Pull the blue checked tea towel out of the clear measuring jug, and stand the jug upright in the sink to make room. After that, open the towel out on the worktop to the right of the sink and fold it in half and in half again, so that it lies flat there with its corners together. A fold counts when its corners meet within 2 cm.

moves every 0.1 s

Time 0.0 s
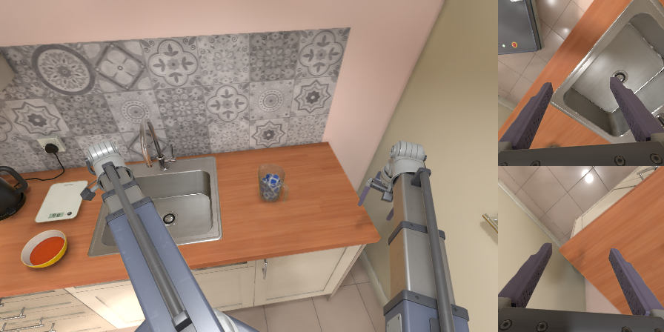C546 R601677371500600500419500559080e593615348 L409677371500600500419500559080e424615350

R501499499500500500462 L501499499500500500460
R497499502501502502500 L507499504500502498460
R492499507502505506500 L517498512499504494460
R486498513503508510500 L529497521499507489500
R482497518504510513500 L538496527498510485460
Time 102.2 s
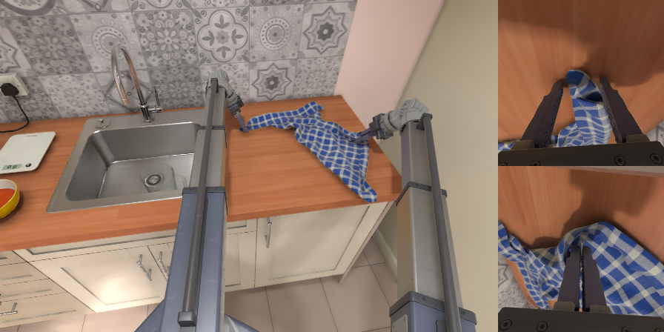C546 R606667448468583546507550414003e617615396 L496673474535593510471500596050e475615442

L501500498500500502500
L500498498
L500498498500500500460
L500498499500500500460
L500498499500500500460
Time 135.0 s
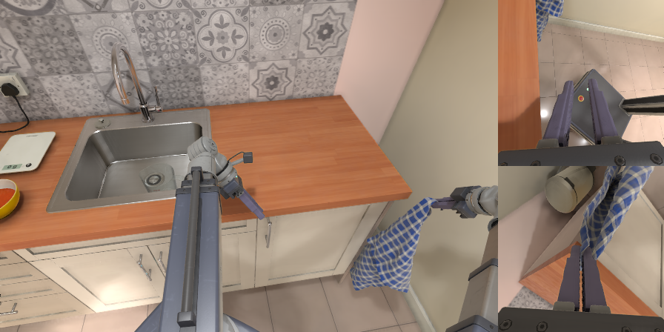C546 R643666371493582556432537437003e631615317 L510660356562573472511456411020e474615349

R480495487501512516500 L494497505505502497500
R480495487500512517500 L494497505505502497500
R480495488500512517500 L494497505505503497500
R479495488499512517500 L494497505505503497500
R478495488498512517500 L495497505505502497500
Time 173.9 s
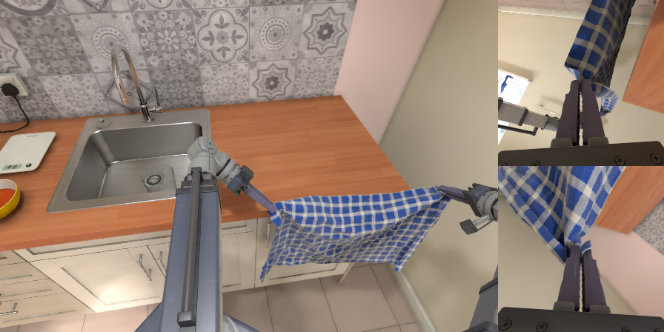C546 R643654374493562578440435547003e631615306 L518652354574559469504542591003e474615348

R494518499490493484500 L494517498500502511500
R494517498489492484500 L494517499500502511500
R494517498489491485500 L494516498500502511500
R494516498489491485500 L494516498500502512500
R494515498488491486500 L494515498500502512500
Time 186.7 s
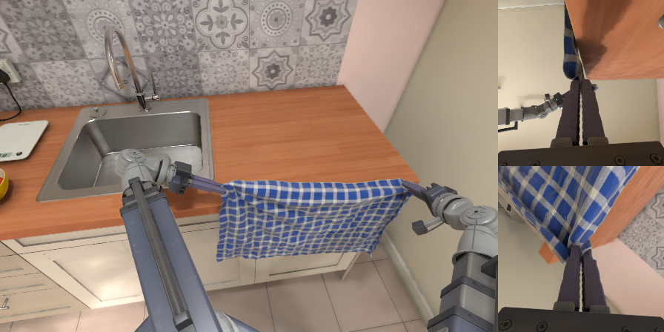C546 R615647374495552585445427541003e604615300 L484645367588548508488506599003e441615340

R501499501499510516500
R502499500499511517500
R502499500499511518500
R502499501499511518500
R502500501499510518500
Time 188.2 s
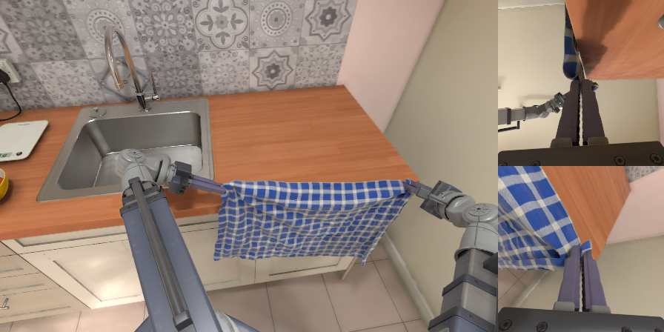C546 R617647375494552586551428547003e606615301 L484645367588548508488506599003e441615340

R503499501499511518500
R503499501499511517500
R503498501500511517500
R503498501500510518500
R503499501499510518500
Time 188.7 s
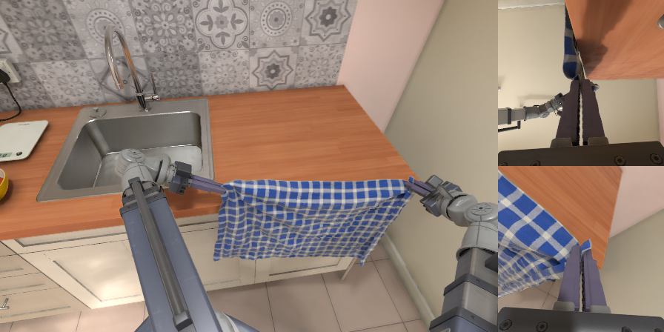C546 R618647376494551586578449535003e607615302 L484645367588548508488506599003e441615340

R504499502499510518500
R504499502499511518500
R503499501499511518500
R503499501499511518500
R504498501500510518500
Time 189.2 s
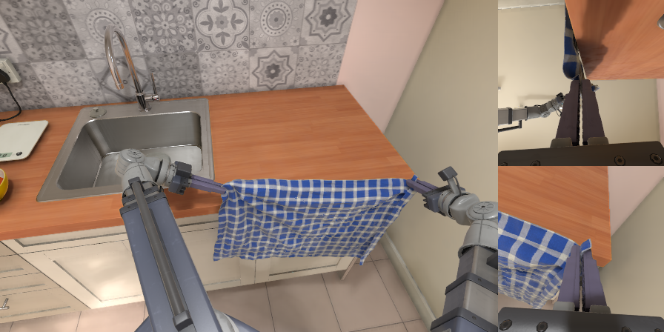C546 R619646377494551586594475521003e608615303 L484645367588548508488506599003e441615340

R504498501500510518500
R503499501499510517500
R502499501499509514500
R502499501500506510500
R501499500500503505500
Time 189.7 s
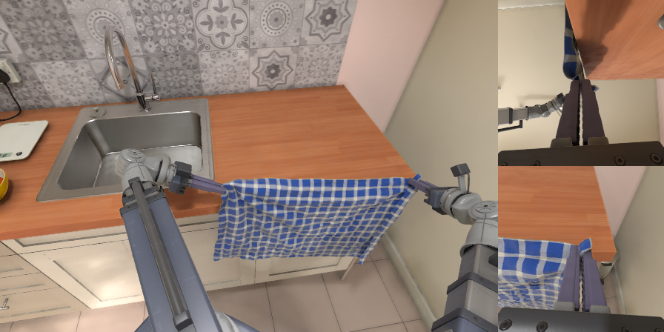C546 R621646377494550586600501506003e609615303 L484645367588548508488506599003e441615340

R501500500500501502500
hold
hold
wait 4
R501499500500496500500
R501499500500490500500
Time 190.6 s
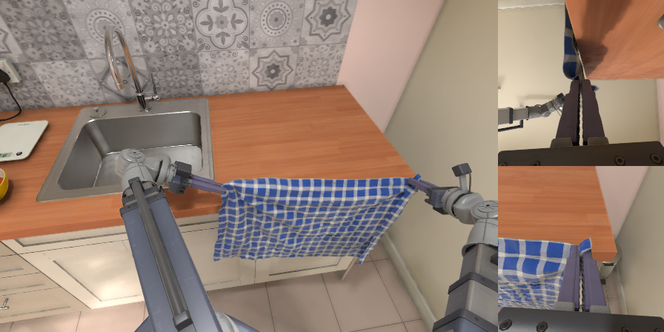C546 R621646377491550586600502509003e611615303 L484645367588548508488506599003e442615340

R502499501501485500500
R503499501501482500500
R503499500501480500500
R503499500501480500500
R502499500501480500500
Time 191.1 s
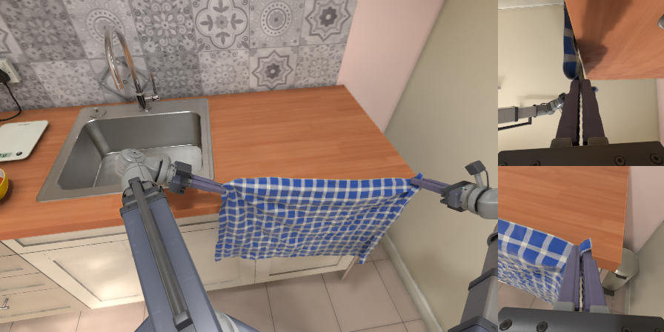C546 R622646378464550579591502540003e626615309 L484645367588548508488506599003e441615340

R502499501500480500500
R502499501501480500500
R502499501501480500500
R503499500501480500500
R503499500501480500500
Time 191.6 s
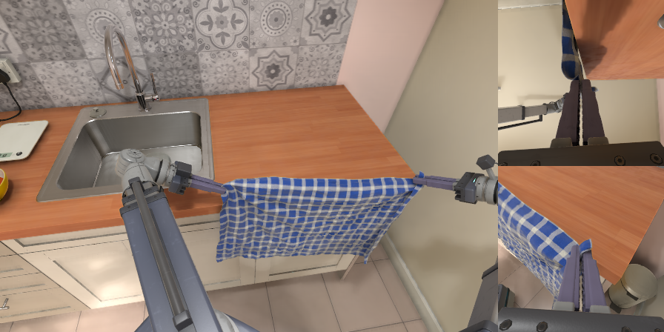C546 R623645378439549562572500570003e642615320 L484645367588548508488506599003e441615340

R502499500501480500500
R502499501501480500500
R502499501501480499500
R502499501501481499500
R502499500501484500500
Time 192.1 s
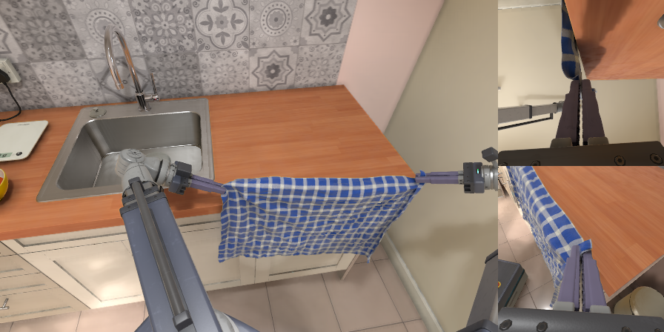C546 R623645379422549539544498590003e654615334 L484645367588548508488506599003e441615340

R502499500501488500500
hold
R500500499500498500500
R500499499
hold
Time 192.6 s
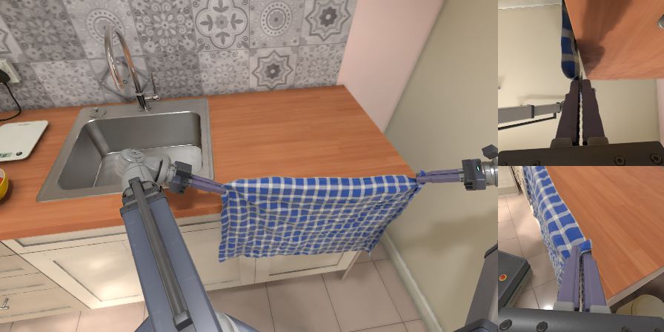C546 R624645379419549533537498593003e657615339 L484645367588548508488506599003e441615340

hold
hold
hold
hold
hold
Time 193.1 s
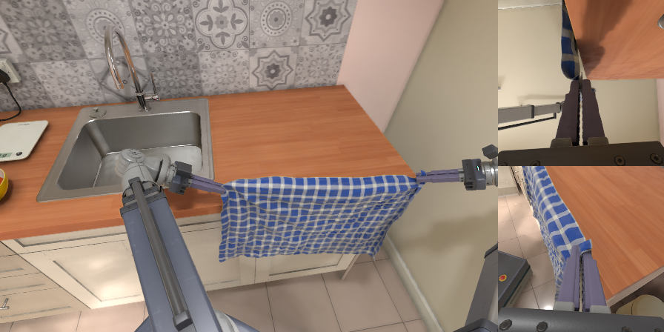C546 R624645379419548533537498593003e657615339 L484645367588548508488506599003e441615340

hold
hold
hold
hold
hold
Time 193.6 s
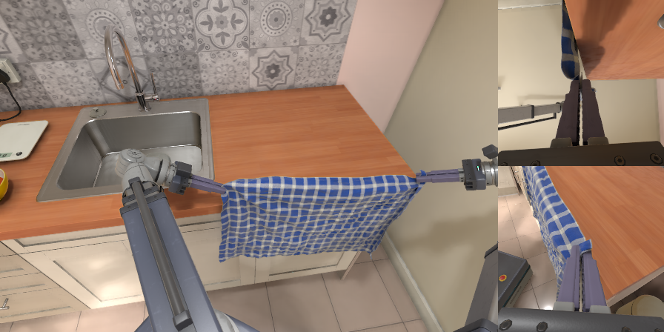C546 R624645379419548533537498593003e657615339 L484645367588548508488506599003e441615340

hold
hold
hold
hold
hold
hold
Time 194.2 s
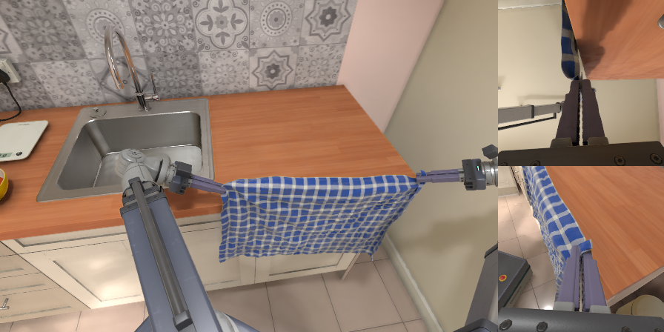C546 R624645379419548533537498593003e657615339 L484645367588548508488506599003e441615340

R500501504497502501500 L499500505
R499502509492504502500 L498501510500500501500
R498503515488507503500 L497502515501499501500
R497503519486509504500 L497502518501499501500
R497503520485510504500 L497502520501499501500
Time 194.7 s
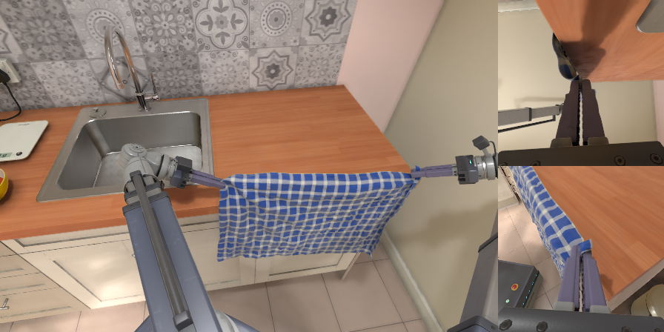C546 R623646385420550533546516587003e656615345 L483646373587549509487505599003e441615345

R497504520485510504500 L497502521501499502500
R497504521485510504500 L497502520
R497503522485510504500 L496502521501499501500
R497503522486511504500 L496502522501499501500
R497503523486511504500 L496502523501499501500
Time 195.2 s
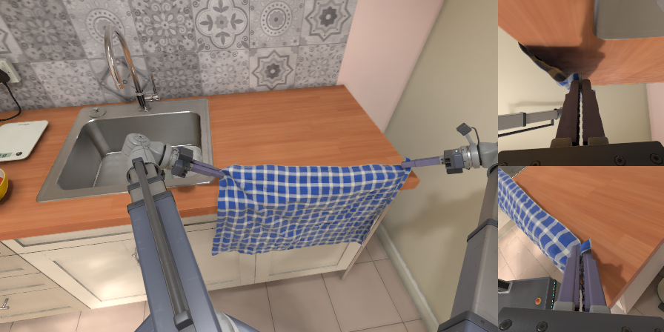C546 R621648396423554534559541570003e654615355 L481647384585552510486504599003e439615354

R496503524486511504500 L496502524501499501500
R496503526486511504500 L496502525501500501500
R496502526486511504500 L497502525501500501500
R496502527486511505500 L496502526501499501500
R497502527486511505500 L496501526501499501500
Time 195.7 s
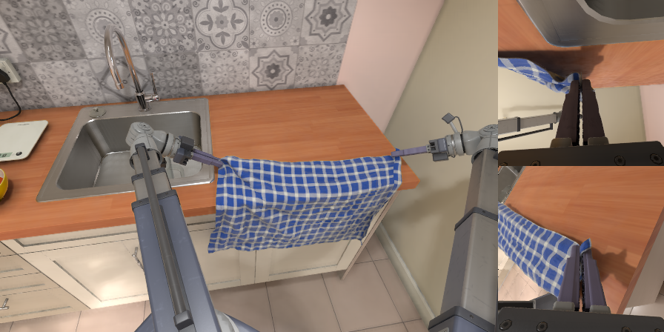C546 R619650408425556534565559548003e651615367 L479648396584553511485502599003e437615366

R497502527486512504500 L496501526501499501500
R496502527486512504500 L496501526501499502500
R496502527487512504500 L496501525
R497502522489509503500 L497501521501500501500
R498501516492507503500 L498500515
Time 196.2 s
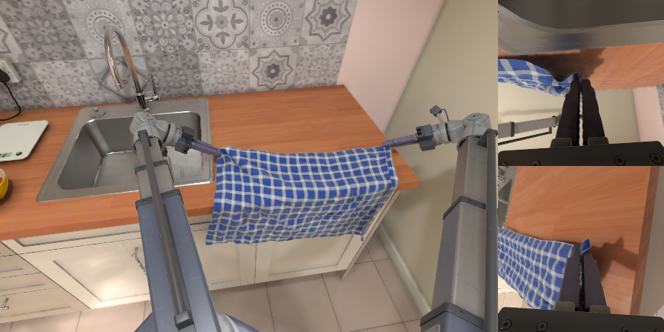C546 R617652423427559535567572518003e649615379 L477650410582555513485500599003e435615378

R500500508 L499500507
L499499502
R500499499500500500500
L500498499
hold
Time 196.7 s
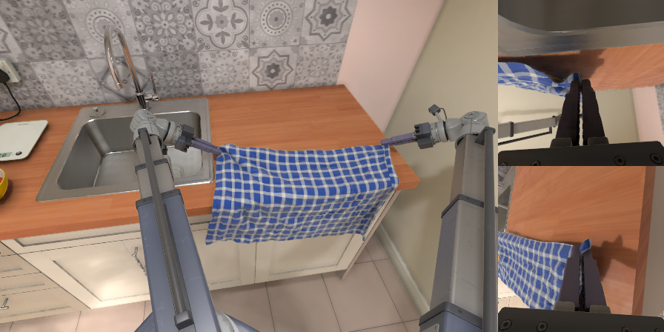C546 R617652424427559535567573515003e649615381 L477649411582555513485500599003e435615380

hold
R501498499
R501498498
L501498499
hold
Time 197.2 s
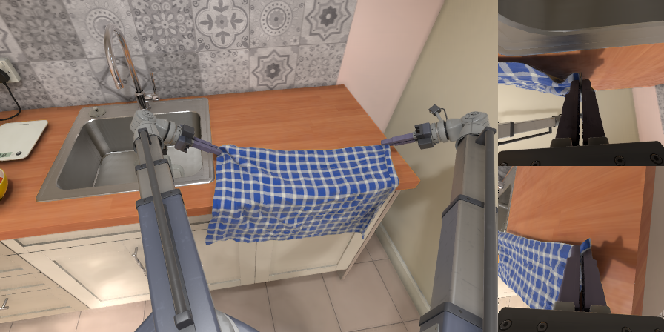C546 R617652424427559535567573515003e649615381 L477649411582555513484500599003e435615380

hold
hold
hold
hold
hold
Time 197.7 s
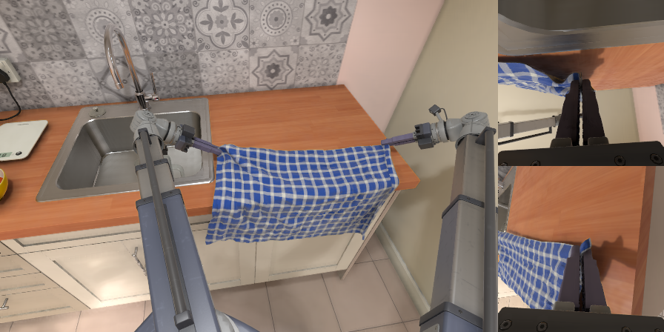C546 R617652424427559535567573515003e649615381 L477649411582555513484500599003e435615380

hold
hold
hold
hold
hold
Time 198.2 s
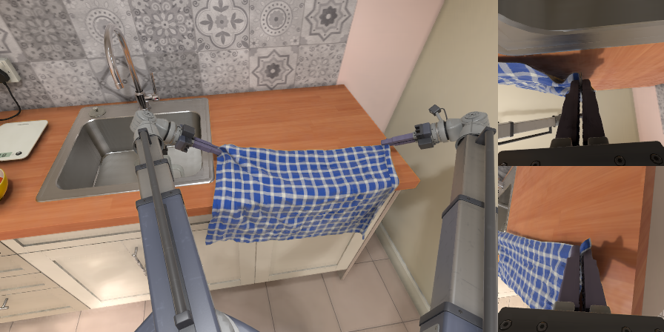C546 R617652424427559535567573515003e649615381 L477649411582555513484500599003e435615380

hold
hold
hold
hold
hold
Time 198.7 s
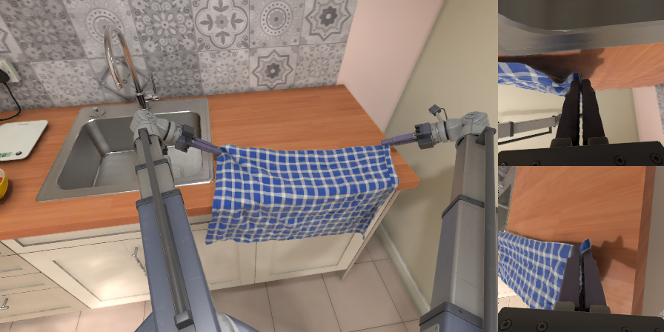C546 R617652424427559535567573515003e649615381 L477649411582555513484500599003e435615380

R499497509504502498500 L499499508
R497496519508505497500 L497499518500500501500
R495496530512507494500 L495500529
R495495535514509492500 L495500534501499501500
R494494539516510491500 L495500537
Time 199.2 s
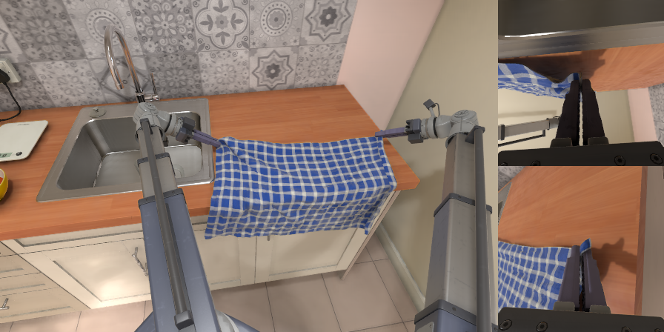C546 R615651437437557552574564520003e643615382 L475650423582556513484500599003e433615390

R494494538515510490500 L495500536501499501500
R494495538514509488500 L494501536501499501500
R495495538514509487500 L494501536
R495495536512509486500 L495500534502499501500
R494495535511509485500 L495500533
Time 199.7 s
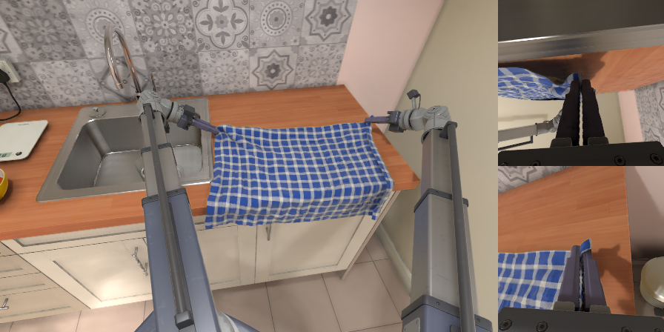C546 R612649456459554573589541519003e628615387 L472651442580558515483498599003e431615407

R493495535510509484500 L496500531501499501500
R494496533508509483500 L496501530501499501500
R494497532507508483500 L496501528502499502500
R495497530506508483500 L496501527
R495497528504508482500 L496502525501499502500
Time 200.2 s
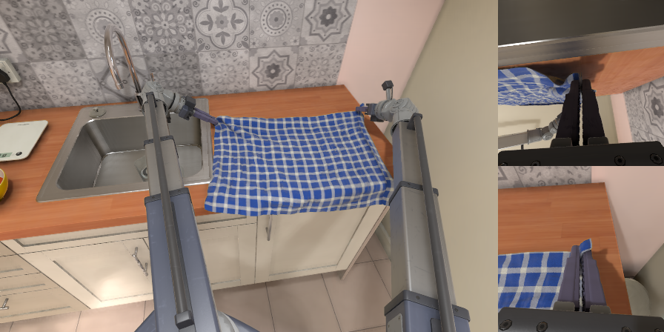C546 R608648473486553584599511509003e611614396 L470652457579559517482496598003e429614421

R495498524503508483500 L497502523501499502500
R495497521501507484500 L498501519501499502500
R496497517500506486500 L498500516501499502500
R497498512500505489500 L499500512
R498498508499504492500 L499499508501500501500
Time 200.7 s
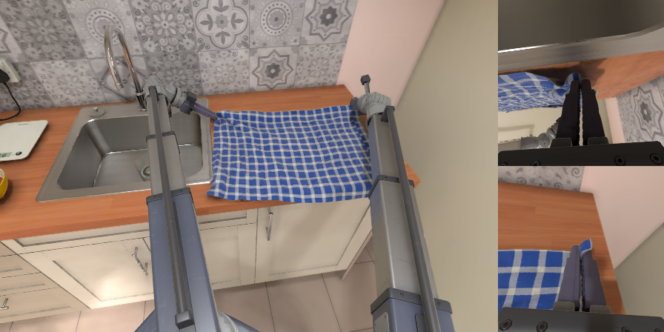C546 R606648483508552585599486499003e596615404 L469653466577561519481494598003e429615430

L500499503
hold
hold
hold
R500498499
L500498499500500500500
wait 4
R500498499500500500540 L500498499500500500537
R501498499500500500540
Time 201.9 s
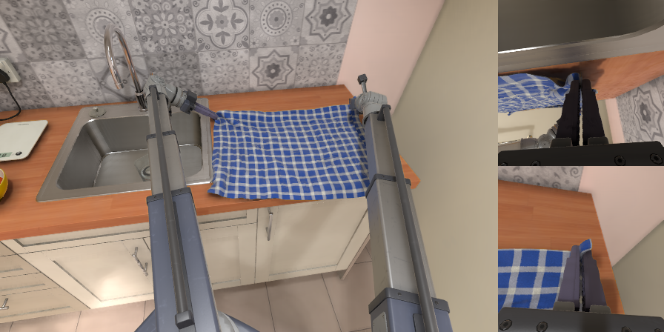C546 R606648483510552585599484498003e593615406 L469654467576562518481494598003e429615431

R501498499500500500540
R501498499500500500540
R500498499500500500537
hold
hold
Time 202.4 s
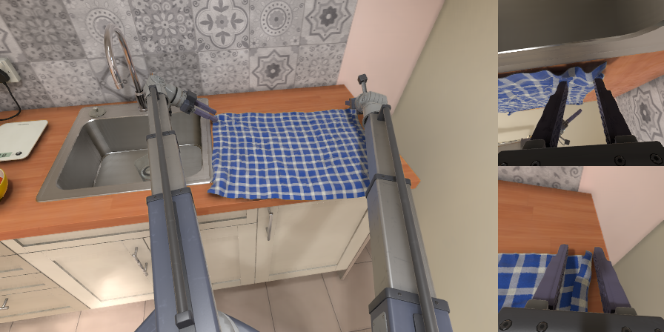C546 R606648484510552585599484498035e594615406 L469654467576562518481494598036e429615431

hold
hold
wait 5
R500495499e500497500 L501495499e500497500
R500488499e500490500 L501488499e500490500
R501479499e500482500 L501479499e500482500
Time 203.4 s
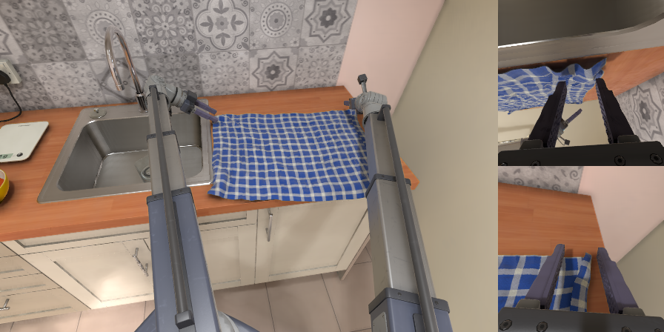C546 R606648484510552585599484498045e593615406 L469654467576562518481494598040e429615431

R501473498e500477499 L500472499e499477500
R501471498e500476499 L500471499e498476500
R500473499e500476500 L500473499e499476500
R500480499e500480501 L500480499e501480500
R500489499e500490501 L501489499e501490500
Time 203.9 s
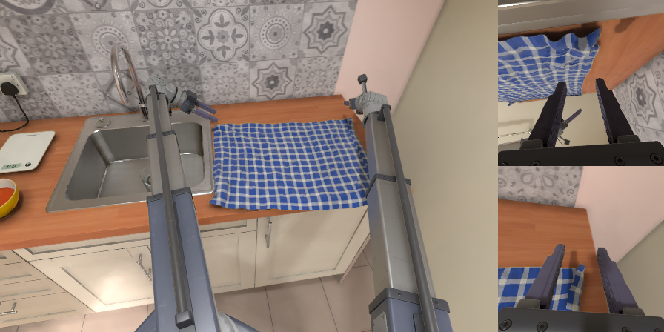C546 R606648483510552585599484498045e594615406 L469654467576562518481494598040e429615431

hold
hold
hold
hold
R500500493499497496460 L501498494500500500505
R500502486497494492460 L501499489500501501500
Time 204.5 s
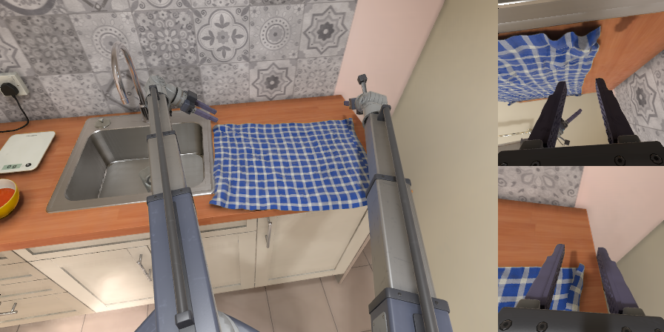C546 R606648483510552585598482499045e594615405 L469654466576562518481494598040e429615430

R499503478496491488460 L502500484
R499504474495489485500 L503500482499502501500
R498505472494488484460 L503500481499502501500
R498506472494488484500 L503500480499502502500
R498506472494488485500 L503501480
